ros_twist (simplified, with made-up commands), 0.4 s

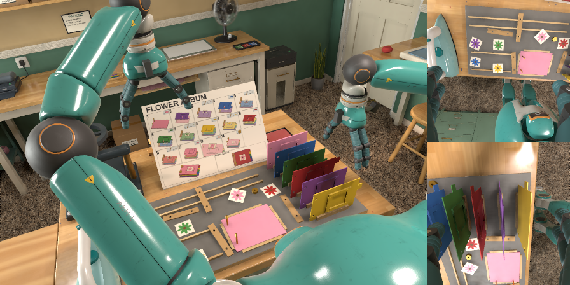R 372 -270 1086, 1 0 -100, -100 1 -1, 126, tips 0 -75 146, 12 74 147, -12 74 147. L 465 203 1300, 0 0 -100, 0 -100 0, 126, tips 0 75 145, 12 -74 147, -12 -74 147. Base. Camera -157 262 1638, 78 -23 -59, -35 -93 -10

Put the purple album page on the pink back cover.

right_twist: {linear: {x: -0.004, y: -0.010, z: -0.052}, angular: {x: 0.00, y: 0.00, z: 0.00}}
right_gripper: {position: 0.109}
right_thumb: {thumb_x: 0.000, thumb_y: 0.031, thumb_z: 0.000}
right_index: {index_x: 0.000, index_y: -0.030, index_z: 0.000}
right_middle: {middle_x: 0.000, middle_y: -0.030, middle_z: 0.000}
left_twist: {linear: {x: 0.000, y: 0.000, z: 0.000}, angular: {x: 0.00, y: 0.00, z: 0.00}}
left_gripper: {position: 0.126}
left_thumb: {thumb_x: 0.000, thumb_y: 0.000, thumb_z: 0.000}
left_index: {index_x: 0.000, index_y: 0.000, index_z: 0.000}
left_middle: {middle_x: 0.000, middle_y: 0.000, middle_z: 0.000}
cmd_vel: {linear: {x: 0.000, y: 0.000}, angular: {z: 0.000}}
